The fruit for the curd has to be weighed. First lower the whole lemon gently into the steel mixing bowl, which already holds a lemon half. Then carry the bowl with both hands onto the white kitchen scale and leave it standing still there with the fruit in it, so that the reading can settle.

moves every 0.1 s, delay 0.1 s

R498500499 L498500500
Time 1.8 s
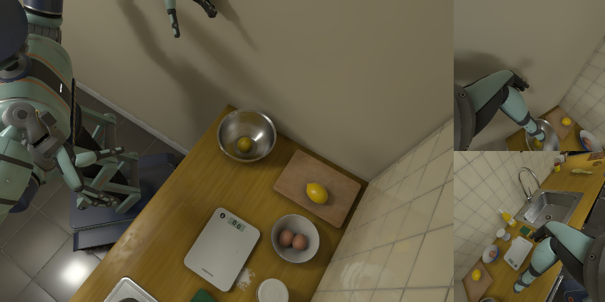C563 R435660317578560518491539409096t515488623i521606624m504606625r487607622e368644261 L478641417549563440420507441096t515512623i521394624m504394625r487393622e374614492

hold
R499500500502500500500
R500501501505500502500
R501503501508500503500e506499501
R503505502512499504500
R505506504515499505500e507505498
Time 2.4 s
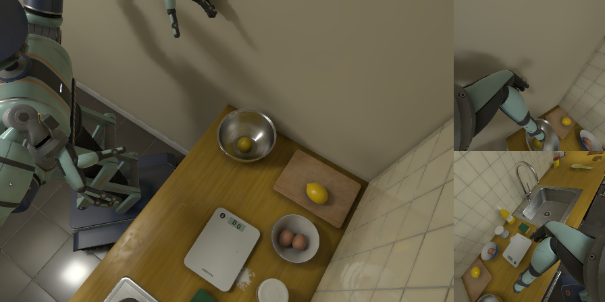C563 R436661318576561522490545411096t515488623i521606624m504606625r487607622e368646260 L478641418549563440419507441096t515512623i521394624m504394625r487393622e374614492

R506507505518499506500e505505498
R507506506521499506500e507508498
R509505508524499507500e509511497
R511504510527500508500e510513496
R513502511530500508500e511516496
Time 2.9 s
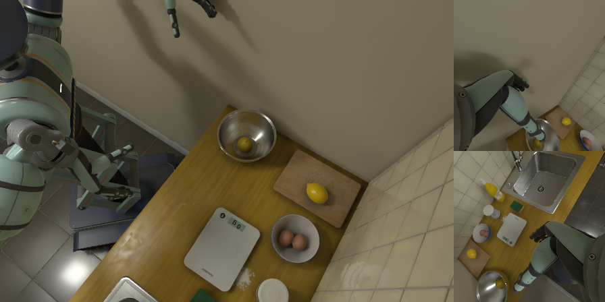C563 R441665322569556545485573433096t515488623i521606624m504606625r487607622e371655257 L478641418549563440419507441096t515512623i521394624m504394625r487393622e374614492

R515500511533500509500e513520496
R517498510535500510500e515525496
R520495509536501510500e521528499
R524492508538502511500e525533501
R528490506539503512500e524534505
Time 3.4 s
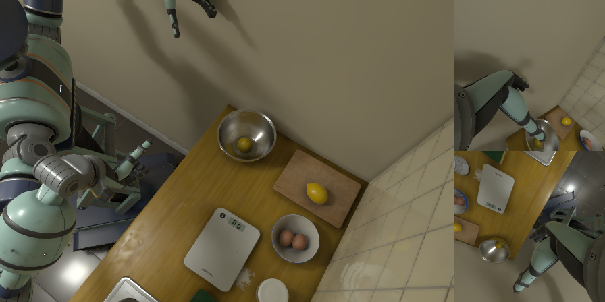C563 R451663330562529573469594488096t515488623i521606624m504606625r487607622e380673254 L478641417549563440419507441096t515512623i521394624m504394625r487393622e374614492

R528476511543500509500e504506501
R530461498542504505500e487480497
R546500490538510518500e505500501 Le512505498
R555518491539509523500e527526509
R568521494543510526500e546544517
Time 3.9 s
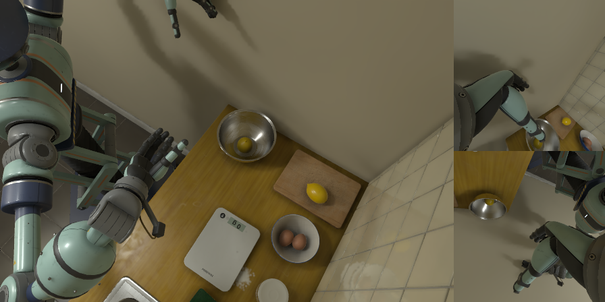C563 R472649332566485574455571554096t515488623i521606624m504606625r487607622e385679255 L478641418549563440419507441096t515512623i521394624m504394625r487393622e374614492

R571516497539509523500e555548524
R570515498535510522500e551537527
R566520502531511522500e547529529
R562527505527511523500e545522531
R562535508524512524500e546517534
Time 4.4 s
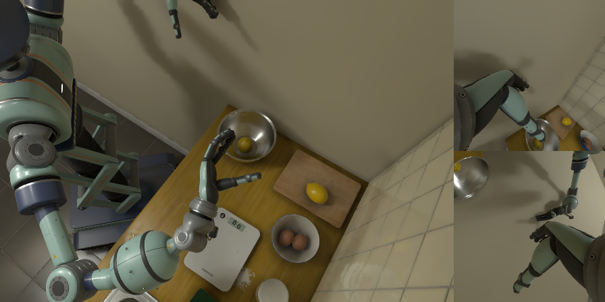C563 R512661327588477542456494589096t515488623i521606624m504606625r487607622e404695263 L479642417549563440420507441096t515512623i521394624m504394625r487393622e374614492

R561541511520513524500e543512535
R558546514517513524500e542508537
R552546517514512523500e539503538
R544545519511512522500e537500539
R537543519508513521500e535499540
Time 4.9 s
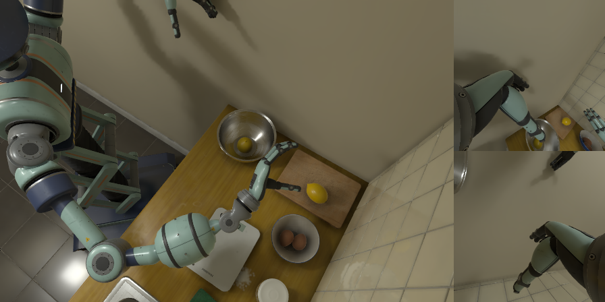C563 R547688330598510516491448585096t515488623i521606624m504606625r487607622e422700277 L478641417549563440420507441096t515512623i521394624m504394625r487393622e374614492

R531540517506513520500e532496540
R525536515504512518500e529493539
R521532513502512516500e528490539
R517527511500512514500
R512522509499511512500
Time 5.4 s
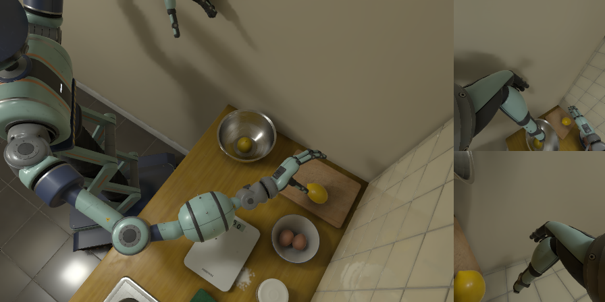C563 R564713336590544496532443576096t515488623i521606624m504606625r487607622e434698291 L478641417549563440420507441096t515512623i521394624m504394625r487393622e374614492

R508517506499510511500
R506513503499510509500
R504510502499509507500
R501510501498508507500
R499506500498507505500
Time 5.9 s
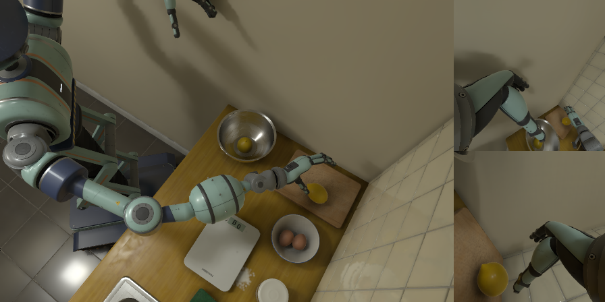C563 R570723337577560478556452568096t515488623i521606624m504606625r487607622e441694302 L478641417549563440419507441096t515512623i521394624m504394625r487393622e374614492

R498503500499505504500
R496504500499504503500
R495501500499503502500
R494503501
hold
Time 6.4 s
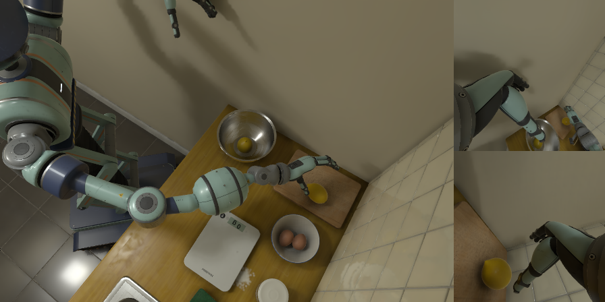C563 R572725336570564470566458563096t515488623i521606624m504606625r487607622e443691306 L478641417549563440419507441096t515512623i521394624m504394625r487393622e374614492

hold
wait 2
R493502501
R492501501
hold
hold
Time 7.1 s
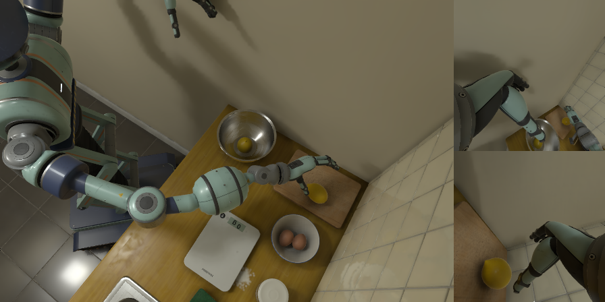C563 R572724336570564470566458563096t515488623i521606624m504606625r487607622e443691306 L478641417549563440419507441096t515512623i521394624m504394625r487393622e374614492

hold
R495506501t500502501i500498501m500498500r500498500
R496512500t500505501i500495501m500495500r500495500
R498521498t500504501m500495500r500495500
R499527497t500504501i500495500m500495500r500495500
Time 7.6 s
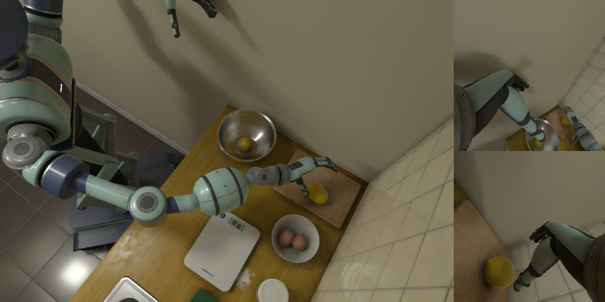C563 R572728335570565470566458563096t515491624i521602625m504603625r488603622e443692307 L478641418549563440419507441096t515512623i521394624m504394625r487393622e374614492

R498530498501500500500t500506500i500495500m500495500r500495500
R497532497501500501500i500495500m500495500r500495500
R494529497500500502500t500504500i500494500m500495500r500495500
R492513498t500505500i500495500m500495500r500495500
R490500500t500506500i500495500m500495500r500495500
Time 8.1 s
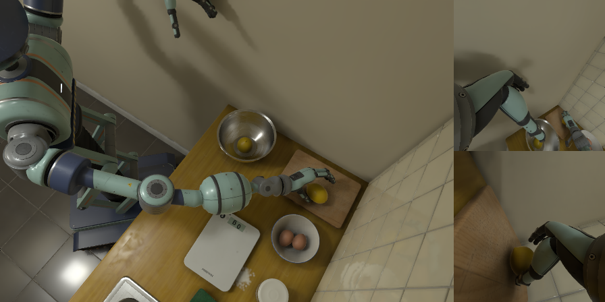C563 R576743333569566470566459563082t515498624i521594625m504596625r488596622e445699317 L478641417549563440420507441096t515512623i521394624m504394625r487393622e374614492

R488496501i500495500m500495500r500495500
Rt500499500i500495500m500495500r500495500
Ri500495500m500495500r500495500
Ri500495500m500495500r500495500
Ri500495500m500495500r500495500
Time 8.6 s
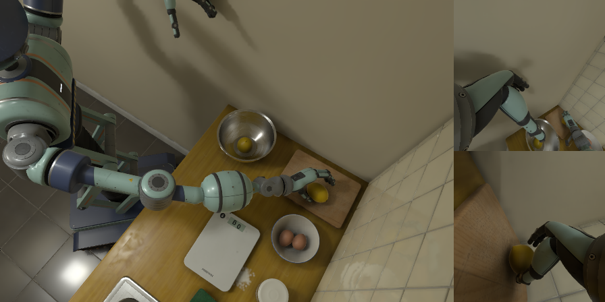C563 R576742333569566470566459563072t515500624i521586625m504588625r488588622e446698320 L478641417549563440419507441096t515512623i521394624m504394625r487393622e374614492

Ri500495500m500495500r500495500
Ri500495500m500495500r500495500
Ri500495500m500495500r500495500
R487498501500499501500i500495500m500495500r500495500
Ri500495500m500495500r500495500
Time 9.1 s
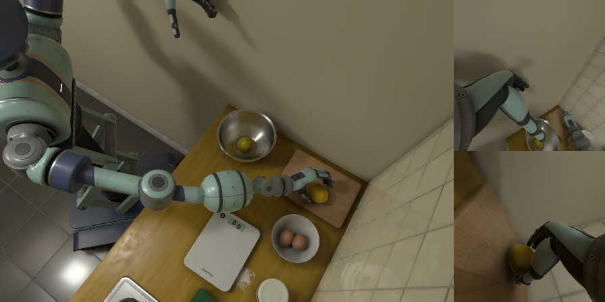C563 R576743333569566470566459563065t515500624i521578625m504580625r488580622e446698320 L478641417549563440419507441096t515512623i521394624m504394625r487393622e374614492

Ri500495500m500495500r500495500
Ri500495500m500495500r500495500
R485499501i500495500m500495500r500495500
Ri500495500m500495500r500495500
Ri500495500m500495500r500495500
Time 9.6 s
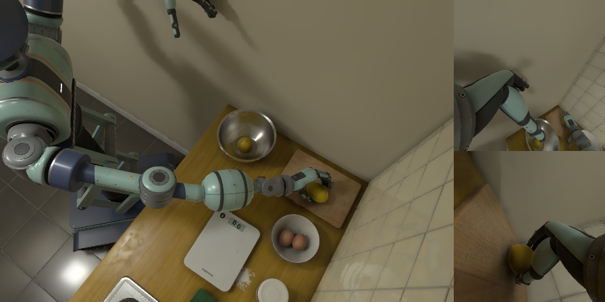C563 R576742333569566471566460563057t515500624i521571625m504573625r488573622e447696322 L478641417549563440419507441096t515512623i521394624m504394625r487393622e374614492

Ri500495500m500495500r500495500
R486499501i501500500m500495500r500495500
R484504500501501500500i500501500m500495500r500495500
R482505501m500495500r500495500
R483496503501501499500t500503500i500498499m500499499r500496500
